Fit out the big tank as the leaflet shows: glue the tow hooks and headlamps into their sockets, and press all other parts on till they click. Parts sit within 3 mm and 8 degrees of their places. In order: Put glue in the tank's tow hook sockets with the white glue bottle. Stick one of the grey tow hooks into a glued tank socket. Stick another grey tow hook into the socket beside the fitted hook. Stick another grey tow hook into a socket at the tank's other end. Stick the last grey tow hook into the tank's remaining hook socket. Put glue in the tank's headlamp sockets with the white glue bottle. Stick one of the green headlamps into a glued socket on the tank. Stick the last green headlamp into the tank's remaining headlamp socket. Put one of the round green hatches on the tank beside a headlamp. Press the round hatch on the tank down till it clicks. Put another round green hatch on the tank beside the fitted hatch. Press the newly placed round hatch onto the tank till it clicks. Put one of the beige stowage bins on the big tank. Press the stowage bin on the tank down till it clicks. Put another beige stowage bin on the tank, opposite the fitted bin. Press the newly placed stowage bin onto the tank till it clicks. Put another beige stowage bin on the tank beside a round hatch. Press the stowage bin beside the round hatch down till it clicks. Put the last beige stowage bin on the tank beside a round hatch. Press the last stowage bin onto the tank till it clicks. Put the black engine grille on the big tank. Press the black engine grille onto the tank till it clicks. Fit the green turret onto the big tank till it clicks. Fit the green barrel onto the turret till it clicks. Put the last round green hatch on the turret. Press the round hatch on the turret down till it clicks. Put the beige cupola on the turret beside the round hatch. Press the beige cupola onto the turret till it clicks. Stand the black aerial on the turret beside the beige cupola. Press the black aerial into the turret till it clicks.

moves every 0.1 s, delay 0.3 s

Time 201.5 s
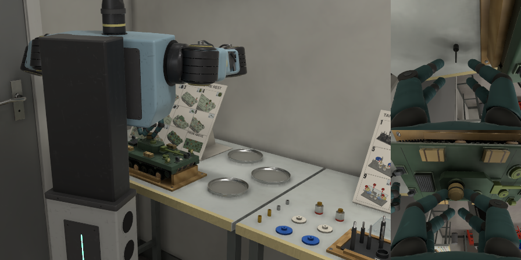C518 R455631662480595476577500437021t518482631i519519631m481511629r481491628e526563629 L413649687474595483556500417038t519527631i519473631m481473631r481527631e362569668

R500503499
R500503498
R499503497
R499502497
R500502498
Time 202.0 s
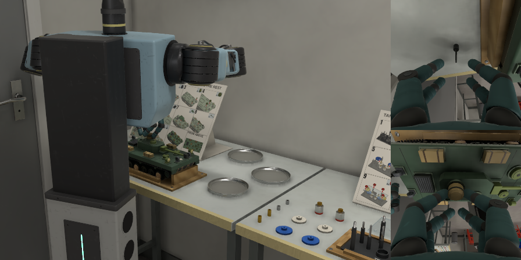C518 R455632662480595475577500436021t518482631i519519631m481511629r481491628e525563629 L413649687474595483556500417038t519527631i519473631m481473631r481527631e362569668

hold
hold
hold
R500497499
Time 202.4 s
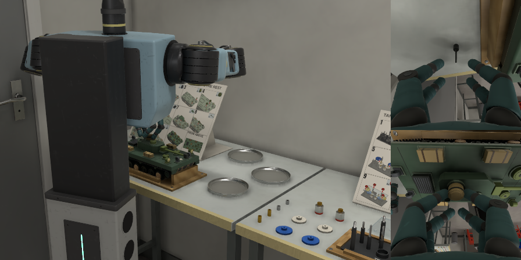C518 R455632661480595475577500436021t518482631i519519631m481511629r481491628e525564629 L413649687474595483556500417038t519527631i519473631m481473631r481527631e362569668

R500495499
R501494500500500499500
R502494500499500498500
hold
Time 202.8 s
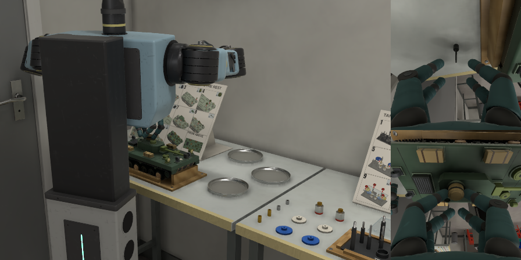C518 R455632661480595475577500436021t518482631i519519631m481511629r481491628e525564629 L413649687474595483556500417038t519527631i519473631m481473631r481527631e362569668

hold
hold
hold
hold
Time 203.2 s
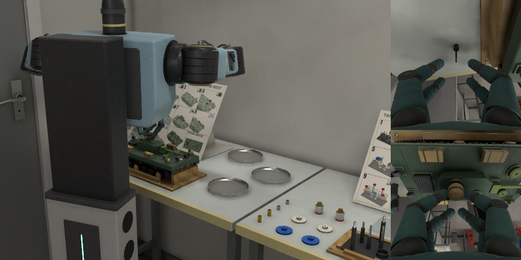C518 R455631662482595474577498436021t518482631i519519631m481511629r481491628e525563630 L413649687474595483556500417038t519527631i519473631m481473631r481527631e362569668

hold
R501500499
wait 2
R501500498
R500501497501500501500
R500502497
R500502497
R500503497
R499503497
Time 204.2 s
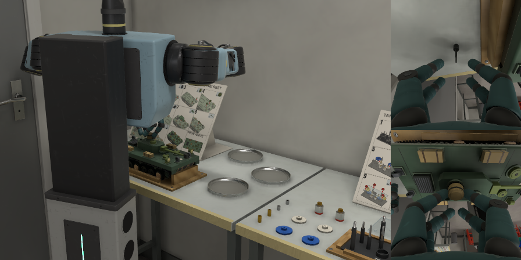C518 R455631662481595475577498436021t518482631i519519631m481511629r481491628e525563630 L413649687474595483556500417038t519527631i519473631m481473631r481527631e362569668

R499503498
R500502498
hold
hold
